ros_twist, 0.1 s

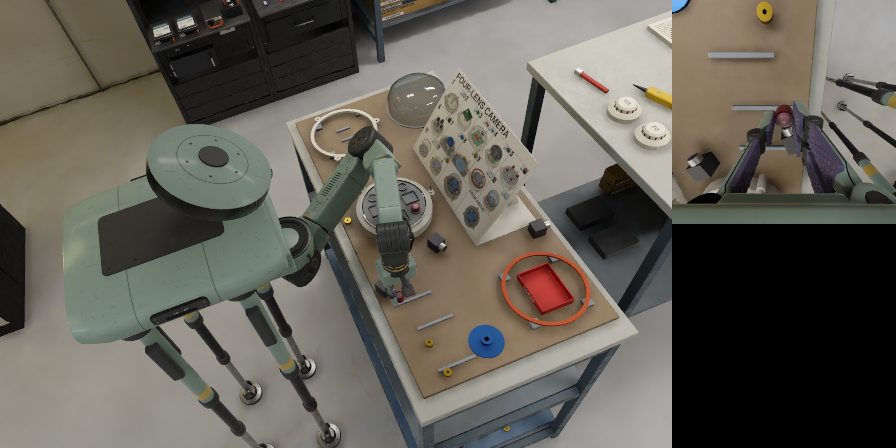R 447 -177 92, 0 -1 -100, -100 0 0, 22. Base. Camera 236 -816 1312, 9 60 -80, 93 -33 -14

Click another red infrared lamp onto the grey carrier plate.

twist: {linear: {x: 0.040, y: 0.220, z: 0.049}, angular: {x: 0.00, y: 0.00, z: 0.00}}
gripper: {position: 0.012}
cmd_vel: {linear: {x: 0.000, y: 0.000}, angular: {z: 0.00}}
